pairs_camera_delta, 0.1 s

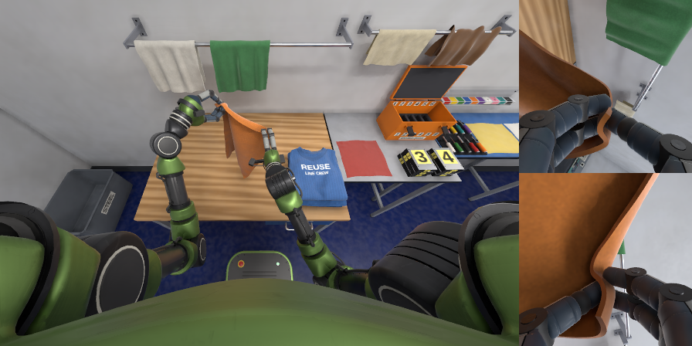R 24 -154 659, -17 -94 29, 1 -30 -95, 0, tips 0 -5 141, 12 6 144, -12 7 143. L -136 -240 604, 60 -45 66, 0 -83 -56, 0, tips 0 3 141, 12 -4 143, -12 -7 144. Base. Head 0 60. Camera 1682, 0 -50 -87

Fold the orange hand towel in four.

R: position x=+16 y=-13 z=-23 rotation rx=-3.3 ry=-3.4 rz=-10.5 thumb thumb_x=+0 thumb_y=+22 thumb_z=-14 index index_x=+0 index_y=-18 index_z=-10 middle middle_x=+0 middle_y=-18 middle_z=-9 | L: position x=-10 y=+13 z=-3 rotation rx=-0.1 ry=-0.7 rz=-0.5 thumb thumb_x=+0 thumb_y=-22 thumb_z=-15 index index_x=+0 index_y=+19 index_z=-11 middle middle_x=+0 middle_y=+21 middle_z=-11 | base forward=+0 left=+0 turn_left=+0.0
